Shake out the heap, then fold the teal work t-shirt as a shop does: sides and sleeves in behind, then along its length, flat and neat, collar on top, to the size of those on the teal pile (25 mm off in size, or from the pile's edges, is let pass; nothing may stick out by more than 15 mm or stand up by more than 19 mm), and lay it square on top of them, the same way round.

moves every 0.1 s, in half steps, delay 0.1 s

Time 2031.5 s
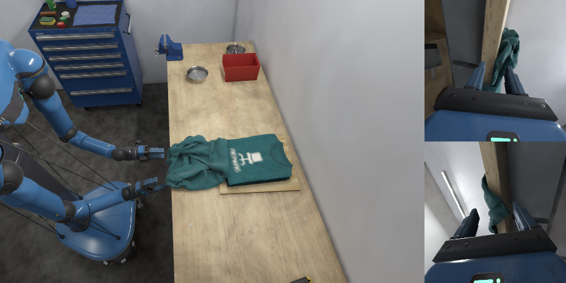C554 R438791386589455509545589505075e337769339 L438780424599511511511401501041e305769446

R510498502500500496500 L509500500
R510498502500500496500 L509500500
R510496502 L507500501
R510494502501500497500 L506500499
R510492502 L506500499
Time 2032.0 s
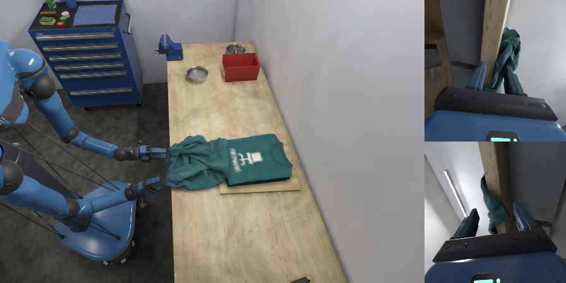C554 R440790387587452509547588505075e340769341 L440781425599511511511401501041e307769446

R509492500 L507500501
R509494500 L507500501
R509494500499500498500 L507500501
R507494501 L507500501
R507492501501500497500 L507500501
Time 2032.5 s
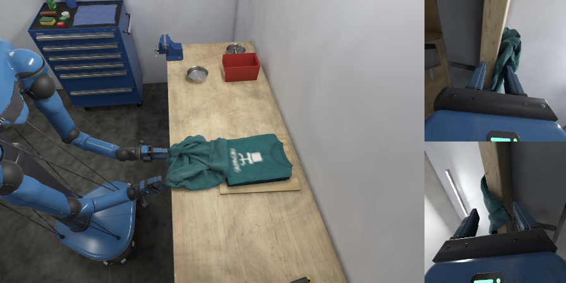C554 R443789387587451509549587505075e342769342 L442781425599511511511401501041e309769445

R508492503 L506500499
R507494501 L504498500
R503496501
hold
hold
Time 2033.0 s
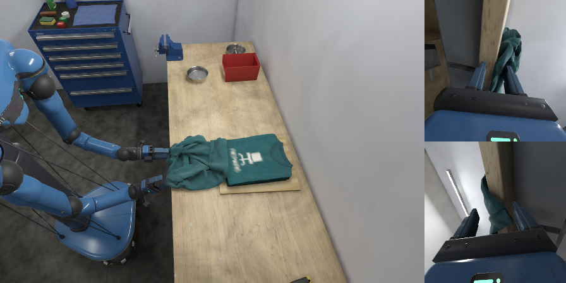C554 R444787387586450509550587505075e343769343 L443781425599511511511401501041e310769444

R499500498500500500489 L500498500499500498493
R501500497500500500478 L500496500499500498488
R503498496 L500496500
R503498496500498500467 L500496500502500499482
L500496500
R501500497500500500474 L502496499500500500493
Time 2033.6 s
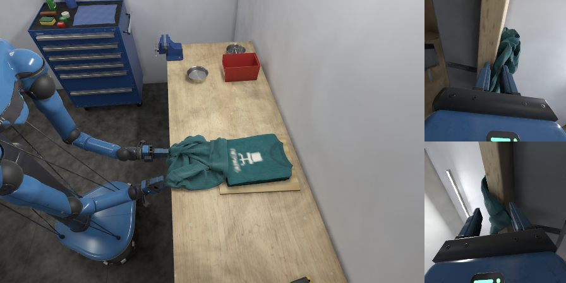C554 R445787387586450510550587506054e343769343 L443780425599510511510401501023e310769444

L502496499
R500498500500500500490 L503496501500500500493
R500498500500500500490 L503496501
R500498500500500500491 L502496499500500500495
R502498499500500500491 L500496500
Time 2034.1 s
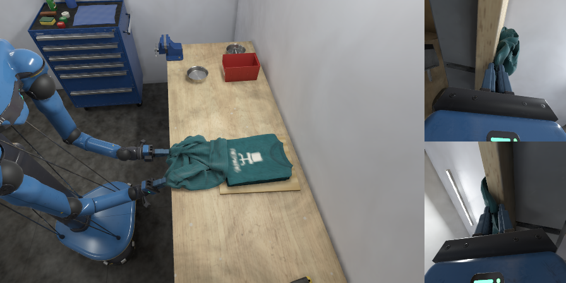C554 R445787386586450510550587506012e342769342 L444779425599510511510401501004e310769444

R500498500500500500495 L500496500
R500498500500500500495
hold
L501500502500500500490
hold
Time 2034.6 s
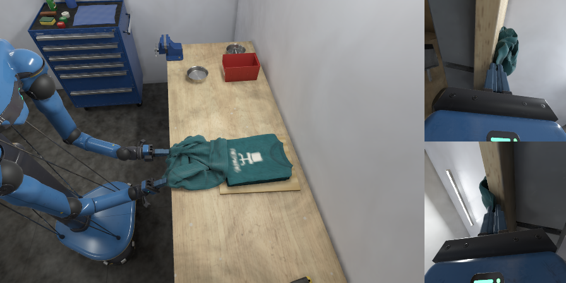C554 R445787386586450510550587506004e342769342 L444778425599510511510401501003e310769444

hold
hold
hold
R497498499498500505500 L497500499
R494496496499500512500 L494498501
R489492492498500519500 L489496501
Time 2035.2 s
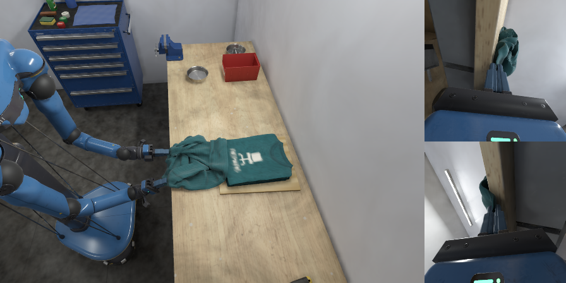C554 R445786386587452510547588505004e341769341 L444778425599510511510401501003e310769444

R486488489498500523500 L487496502
R486488489497500526500 L485496501
R488488490497500526500 L485498501
R491486491496500524500 L486500503
R491486491496500524500 L486498503
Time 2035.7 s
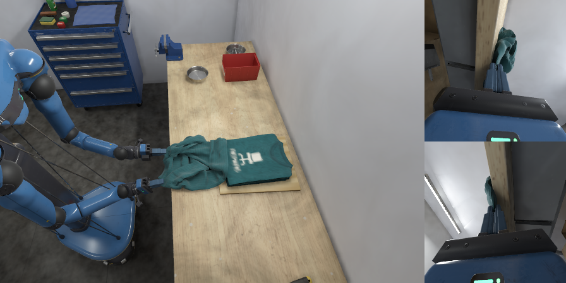C554 R441783383596476511524597502004e326769330 L440778425599510511510401501003e306769446

R493486490497502526490 L486498503
R494484487497502526500 L486500503
R494484487497500526500 L486500503
R495484489499500525500 L487500502
R498488492499500521500 L489500501
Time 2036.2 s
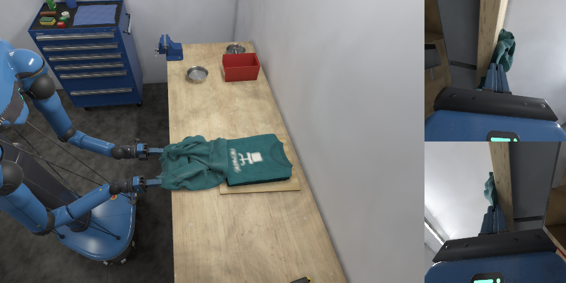C554 R440779380599498511502600500004e320768325 L436778426599510511510401501003e303768447

R499492494498500514500 L491498500
R500496496497500508500
R499498498499500503500
R500500500 L500500500
hold
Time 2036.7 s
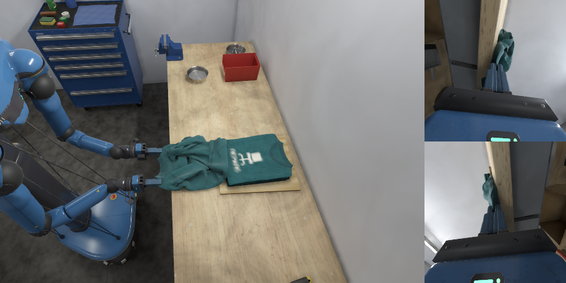C554 R439777379599507511493600499004e318768324 L435777426599510511510401501003e302768448

hold
hold
R504488500 L503488501
R513474498499498503500 L506474499498498501500
R519460498500496504500 L509460500499496503500
R522450496500496504500 L512450501501496502500
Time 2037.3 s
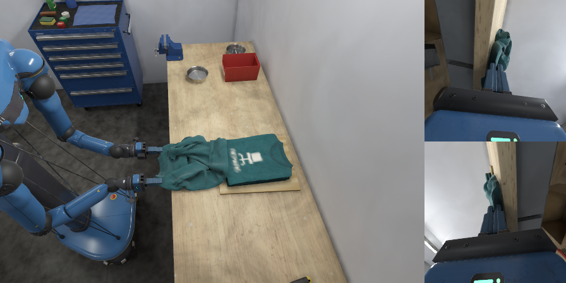C554 R441774379599508512492600499004e319768325 L435774426599511512511401502003e302768447

R525444497500496504500 L516444501501496502500
R526442498500496504500 L517442503498494501500
R526444498500496504500 L516442501498494501500
R525444497499496503500 L518442500
R525442497 L521444501500498500500
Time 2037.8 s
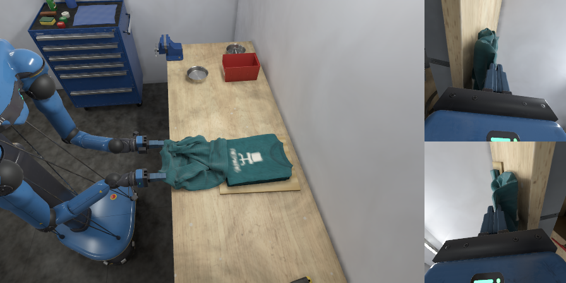C554 R448758379598512516488599498004e323769329 L440758426598512516512401502003e309769445

R523442498 L521442501
R523442498 L523442502
R526442498 L523442502
R526442498 L523442502
R523442498 L525442501
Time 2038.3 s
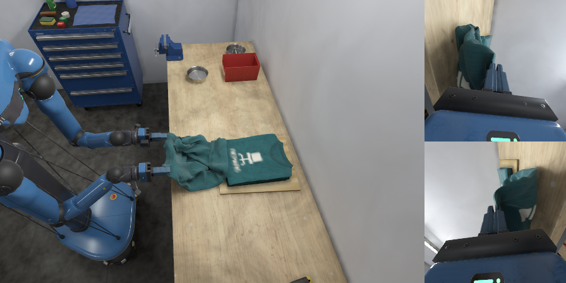C554 R455742378598512517488599498004e332770335 L446743427598512517512401503003e319770441

R523442498 L525440501
R524442499 L525440501
R524442499 L526442503
R523440498 L524442504
R523440498 L522440500
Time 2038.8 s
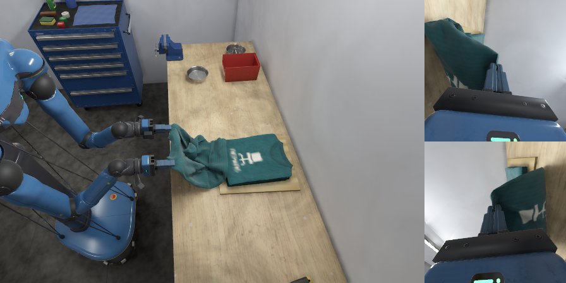C554 R462725378598512517488599498004e348768342 L454725427598512517512401503003e337768436

R521440498 L522440500
R521440498 L521440501
R521440498 L521440501501500497500
R520440499499500498500 L521440501
R520440499501500497500 L521440501
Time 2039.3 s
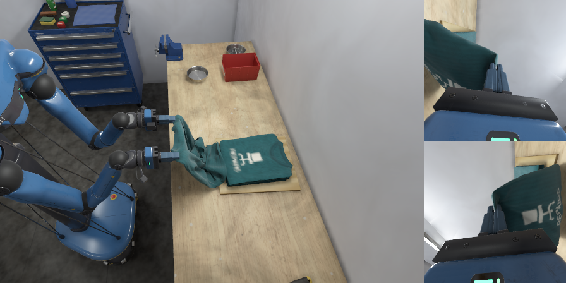C554 R468710378598512517489599498004e361764347 L459710427598511517511401502003e349764432

R521440498 L520440499
R521438497 L520440499501500497500
R520438499499500498500 L521440501
R521440501 L521440501
R522440500501502497500 L521440501499498498500
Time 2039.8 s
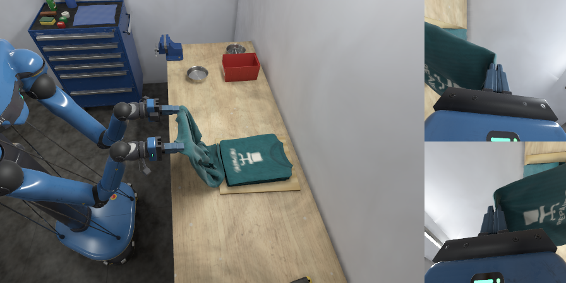C554 R474694377598510517490599498004e376757352 L465694427598510517510401502003e364756429

R522440500 L521440503
R522442500 L524440504
R525442501 L524442504
R526442503 L526444503
R526444503 L526446503
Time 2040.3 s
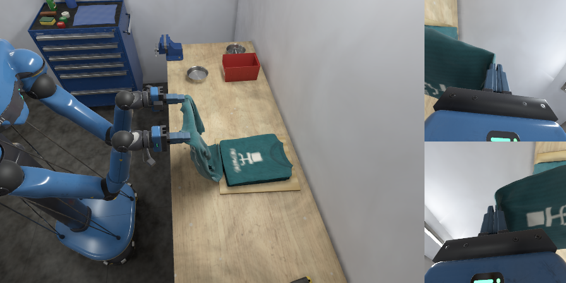C554 R481678378598509517491600498004e390746356 L472678428598510517509400502003e379745426

R521456503 L521454503
R514468502 L514468502
R506482499 L507482501
L500492500
hold
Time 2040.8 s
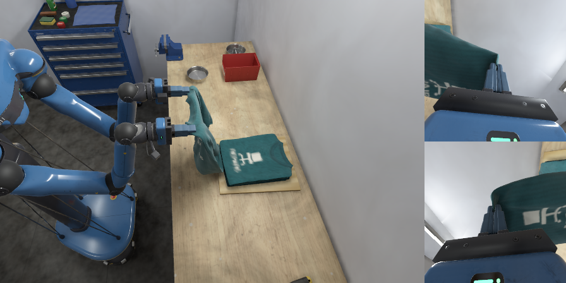C554 R485669378598509517491600498004e398737358 L477669428598510517509400502003e387736426

hold
hold
hold
hold
hold
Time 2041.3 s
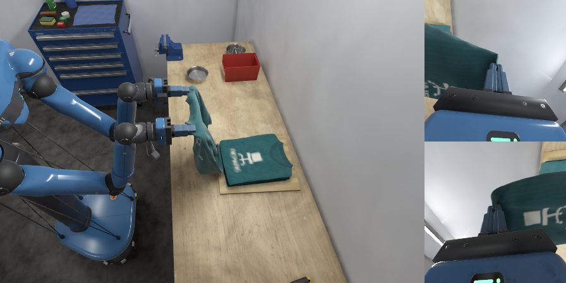C554 R485669378598509517491600498004e398737358 L477669428598510517509400502003e387736426

hold
hold
R498494501 L498496501
R498486501e500488500 L498486501e499490503
R500476500e497478499 L498474501e498478501
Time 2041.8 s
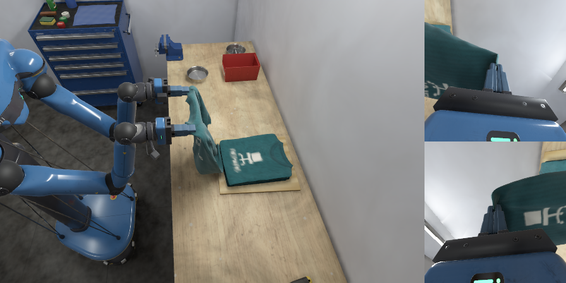C554 R485668379598509517491600499004e398737358 L477669428598510517509400502003e387736426

R499466498e496468497 L498466501e496468502
R497458499e499460498 L497458499e498462501
R497450499e503454501 L497450499e503454501
R497446499e505450502 L500446500e506452499
R500448500e504452500 L500450500e504454500
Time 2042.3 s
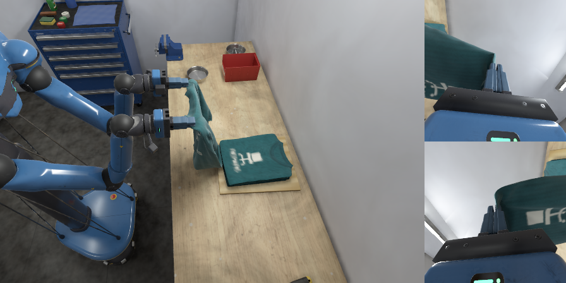C554 R485657378598509517491600499004e398727358 L477657428598509517509400502003e387726426

R500454500e502456499 L498454501e501458502
R500458500e499460498 L498456501e499460503
R497458499e499460498 L498456501e499460503
R497456499e499460498 L498456501e500460500
R499458498e499462498 L500460500e498462501
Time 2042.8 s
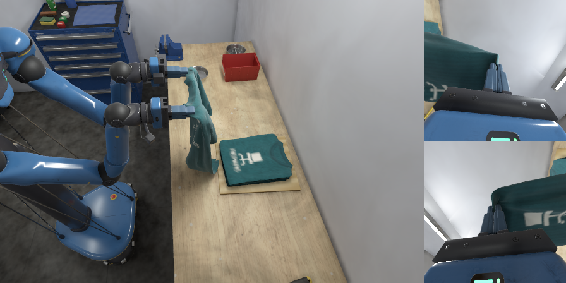C554 R485645378598509517491600499004e399714358 L477645428598509517509400502003e388713425

R500458500e499460498 L500460500e498462501
R500458500e500460500 L498458501e498460501
R500456500e500460500 L498456501e500460500
R497456499e500460500 L498456501e500460500
R497458499e499460498 L497458499e500460500
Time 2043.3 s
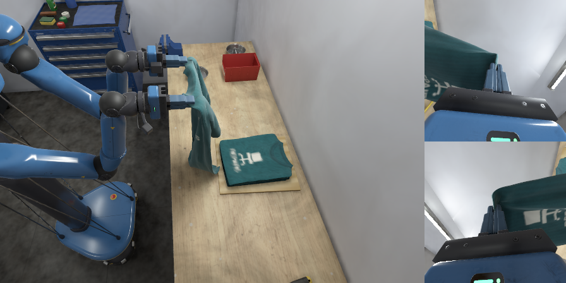C554 R485633378598509517491600499004e399703358 L477633429598509517509400502003e388702426

R497460499e497462499 L497460499e498462501
R500460500e499462498 L500460500e498462501
R500458500e500460500 L500456500e501460502
R500458500e500460500 L498456501e501460502
R497458499e499460498 L498458501e498462501
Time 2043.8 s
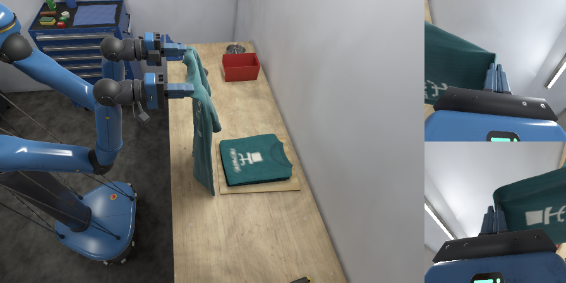C554 R485622378598509517491600499004e399691358 L477622428598509517509400502003e388691425

R497462499e496464497 L498464501e495464503
R497470499e492470497 L498472501e492470502
R500482500e494482496 L498482501e495482503
R500492500
hold
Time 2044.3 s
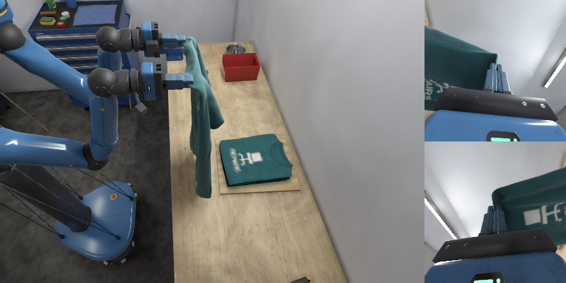C554 R485615378598509517491600498004e398683358 L476615429598510517509400502003e387682426

hold
L500496500
hold
hold
L497498499
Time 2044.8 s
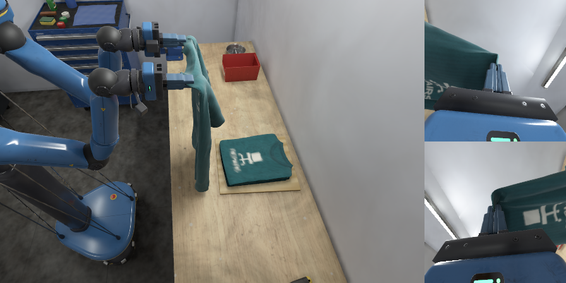C554 R485615379598509517491600498004e398682358 L477615429598510517509400502003e387682426

hold
hold
hold
hold
hold
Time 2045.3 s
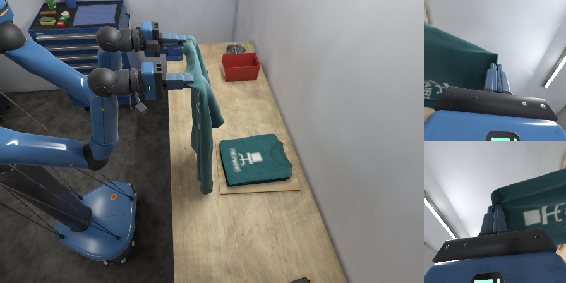C554 R485615378598509517491600498004e398682358 L477615428598510517509400502003e387682426

hold
hold
hold
hold
hold
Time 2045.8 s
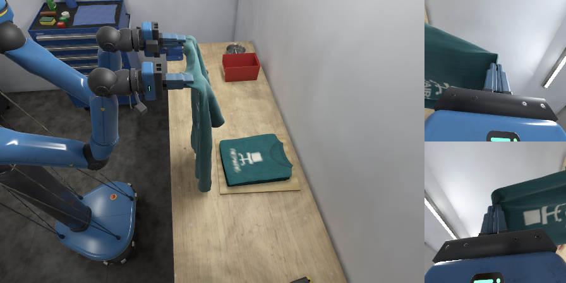C554 R485614378598509517491600498004e398682358 L477615428598510517509400502003e387682426

hold
hold
hold
hold
hold
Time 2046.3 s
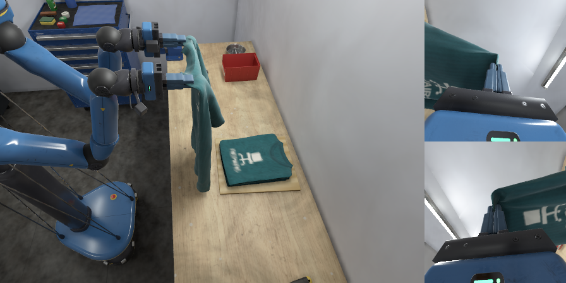C554 R485614378598509517491600498004e398682358 L477615428598510517509400502003e387682426

hold
hold
hold
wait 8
R500496500 L500496500
R507488501499500498500 L507488501501500497500
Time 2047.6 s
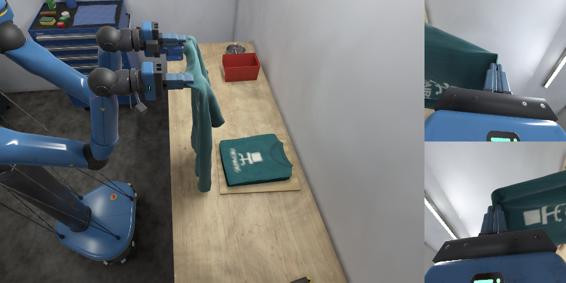C554 R485614378598509517491600498004e398682358 L477615428598510517509400502003e387682426

R517478503 L515478504
R529468504501500497500 L528468507
R538460506 L539458508501500497500
R544458508501500497500 L544458508
R546460507 L544460508500500496500
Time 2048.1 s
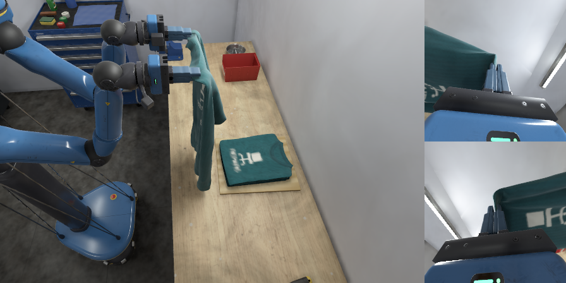C554 R491608380598508517492600499004e403676359 L483608429598508517508400502003e392675426

R546464507501500497500 L544464508502500495500
R546466507500500496500 L546466507
R546470507 L546470507501500497500
R547474506501500497500 L547472506
R550476507501500497500 L550476507501500497500
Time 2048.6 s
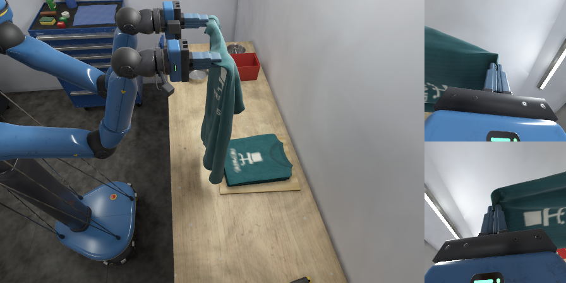C554 R505598382598505517495600499004e409665360 L496598432598505517505400501003e399664428

R552478506 L553478508
R554482507501500497500 L554480507
R554484505 L554482505501500497500
R544488503 L544488503
R530492503499500498500 L530492503
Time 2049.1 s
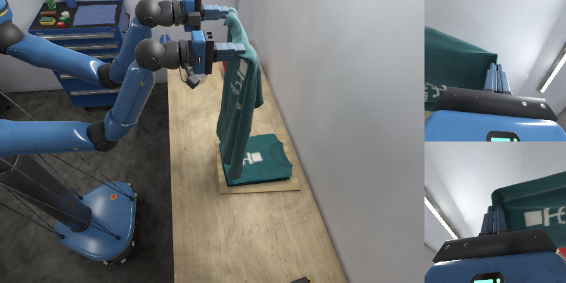C554 R520593384598504517496600500004e414654359 L511593433598504517504400500003e404653430

R514494502 L514496502499500498500
L501496502
hold
hold
hold
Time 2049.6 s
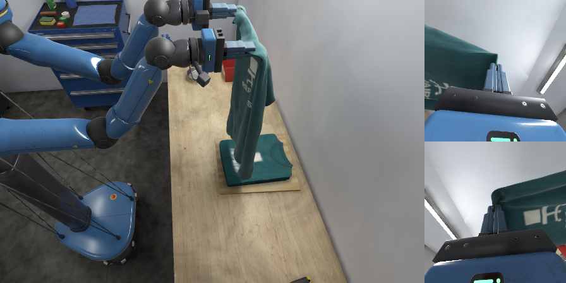C554 R524592384598503518497600499004e416650359 L516592434598503517503400501003e405650430

hold
hold
hold
hold
hold
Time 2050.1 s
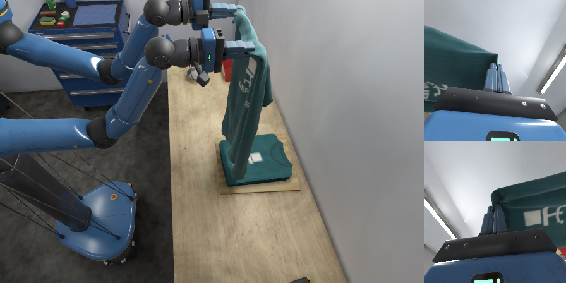C554 R524592384598503518497600499004e416650359 L516592434598503517503400500003e405650430

B501500500
B503500500
B506500500
B508500500
B510499501
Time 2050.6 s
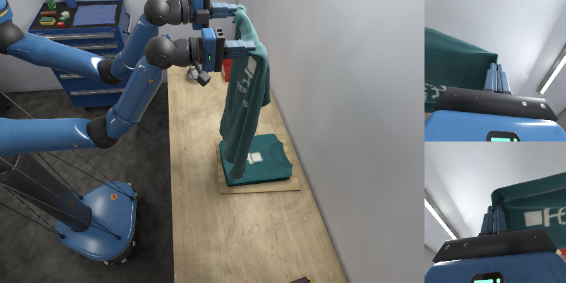C554 R525592384598503518497600499004e417650359 L516592434598503517503400500003e406650431

B513499501
B515499500
B517500500
B518500501
B520499501
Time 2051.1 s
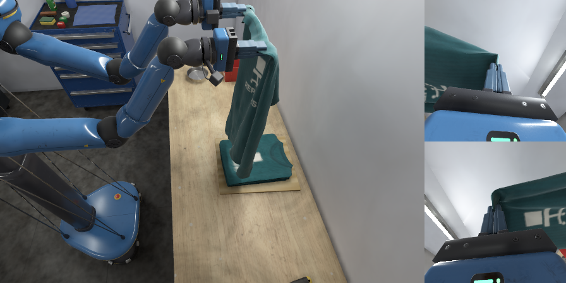C554 R533592385598503518497600499004e424650360 L524592435598503517503400500003e413650431

B522499500
B524499500
B525499501
B525499501
B526499501
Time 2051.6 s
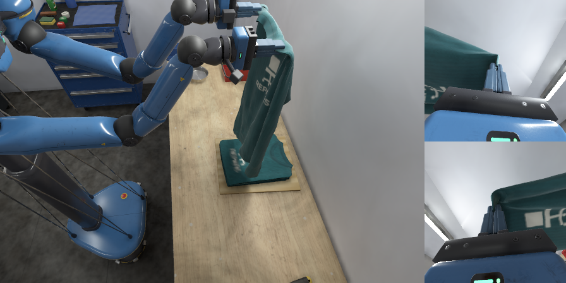C554 R545592387598503518497600499004e437650362 L536592437598503518503400501003e426650433

B527499501
B528499501
B528499501
B529498501
B528498500
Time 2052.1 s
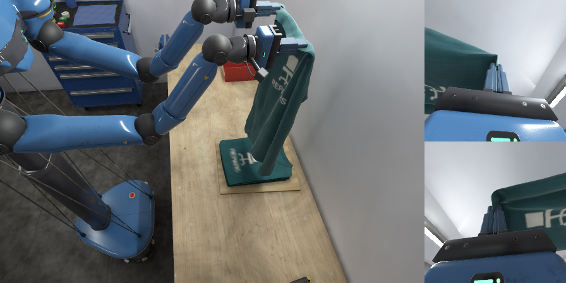C554 R560592389598503518497600499004e452650363 L551592439598503518503400501003e440650435

B528499500
B527499501
B527499501
B526499501
B525499501
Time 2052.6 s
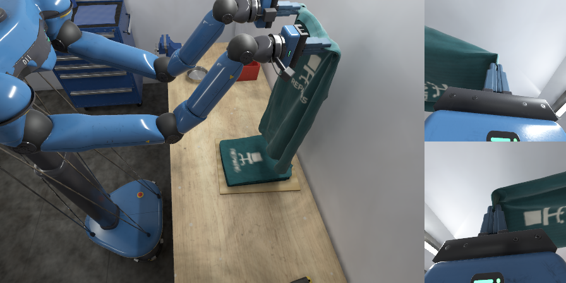C554 R576592391598503519497600499004e467650365 L567592441598503518503400500003e456650436

B523499501
B522499500
B521499500
B519499501
B516500501
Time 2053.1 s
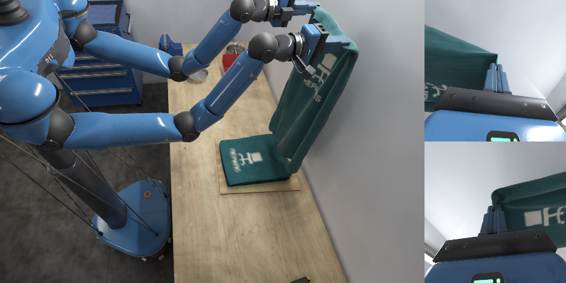C554 R589592393598503519497600499004e480650366 L579592442598503518503400501003e468650438

B514500500
B513500500
B511499501
B508499501
B506500500
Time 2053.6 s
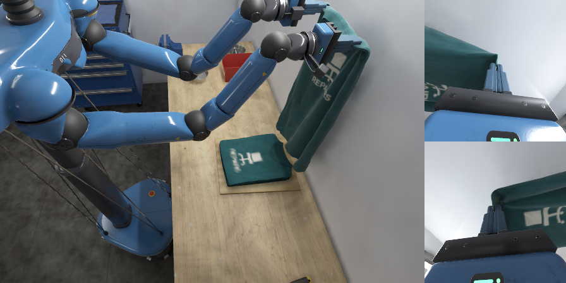C554 R596592395598503519497600499004e488650368 L587592444598503519503400501003e476650439

B504500500
hold
hold
hold
hold
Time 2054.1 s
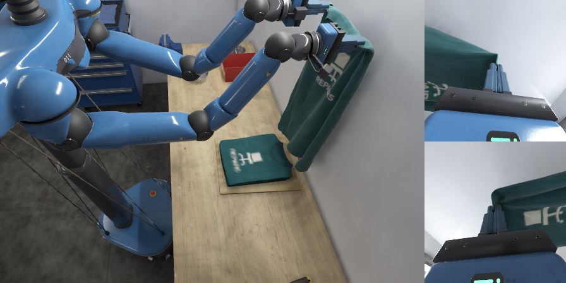C554 R598592395598503519497600499004e490650368 L589592444598503519503400501003e478650439

hold
hold
hold
hold
hold
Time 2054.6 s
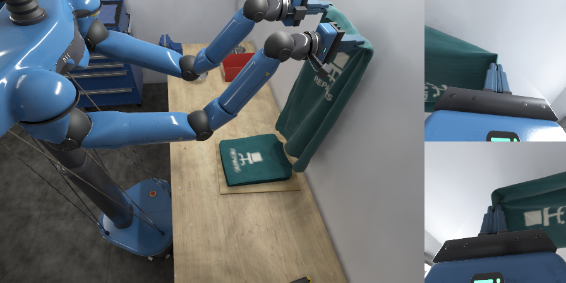C554 R598592395598503519497600499004e490650368 L588592444598503519503400501003e478650439

hold
hold
hold
hold
hold
